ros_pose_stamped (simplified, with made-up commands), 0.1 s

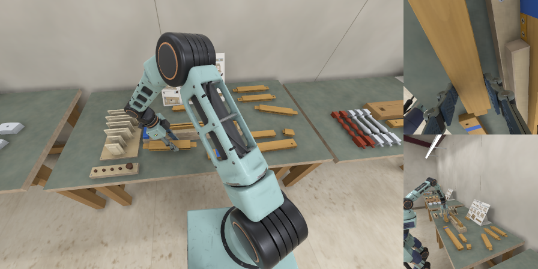R 452 232 68, 1 -39 -92, 100 -1 1, 47. Base. Camera -5 130 726, 61 -5 -79, -8 -100 0
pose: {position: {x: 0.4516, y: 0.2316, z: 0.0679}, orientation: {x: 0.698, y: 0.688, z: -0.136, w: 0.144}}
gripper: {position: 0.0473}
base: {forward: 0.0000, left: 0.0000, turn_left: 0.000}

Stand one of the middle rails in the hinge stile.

pose: {position: {x: 0.4526, y: 0.2192, z: 0.1091}, orientation: {x: 0.730, y: 0.669, z: -0.100, w: 0.101}}
gripper: {position: 0.0358}
